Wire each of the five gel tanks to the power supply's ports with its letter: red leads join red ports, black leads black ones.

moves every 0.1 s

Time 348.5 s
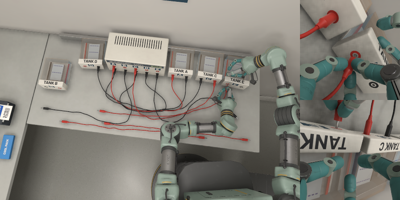C575 R607788367444583498426451546025t500482646i518511647m482511647e648741298 L604799346518538591508407537008t500511646i511494646m489494646e524773282

Rt500484505 L501499507
L501499507
Rt500483505
hold
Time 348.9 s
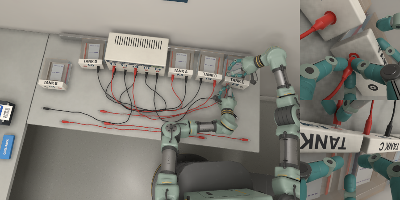C575 R607787367444583498426451546025t500481646i518511647m482511647e648741298 L604799348518538591508407537007t500511646i511494646m489494646e525772282

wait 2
Lt500494497i492504496m508505496
R500507497 L499499501t500501500i499500500m501500500
Lt500502500i501500500m499499500
L499499499t500503500i502499500m498499500
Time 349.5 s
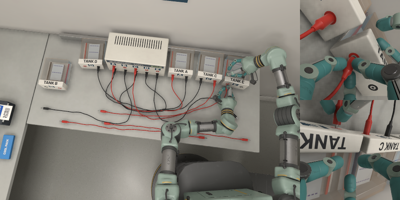C575 R607787367444582498426451546025t500481646i518511647m482511647e648741298 L604799348518538591508407537011t500512646i512493646m488493646e525772282

L498497494499500500500t500503500i503499500m497499500
L496496489498501500500t500501500i499501500m501501500
Rt500483506 L496495486497501500500t500496499i495503498m505503498
L496497487497501501500t500490495i487507493m513507493
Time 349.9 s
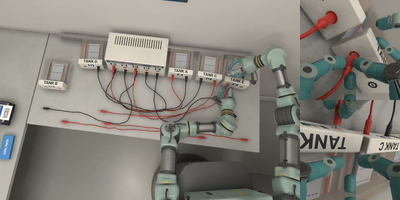C575 R607787367443582498426451546025t500481646i518511647m482511647e648741298 L604799346519539590508408538012t500513646i513493646m487493646e523773282

L497498490t500482490i477513485m522513485
Rt500483505 Lt500484490i479512485m520512485
Lt500489494i484509489m516509489
L499498498t500488494i485509489m516509489
